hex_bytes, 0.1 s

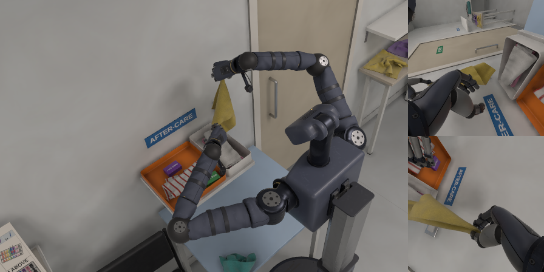R -47 996 1328, -3 67 75, -99 9 -13, 0, tips 16 42 123, 21 57 125, 4 55 125, -13 52 121, -27 54 110. L -122 1181 1147, -52 50 69, -79 0 -61, 36, tips 15 -21 125, 21 -72 125, 4 -73 125, -13 -73 122, -27 -75 109. Base. Camera 1763, -9 71 70, 99 13 0

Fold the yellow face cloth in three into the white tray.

800800800800800800FFF8008008008008008008008008008008008008008008008008008008008008009FF800800800800800800800800800800800800800800800800800800
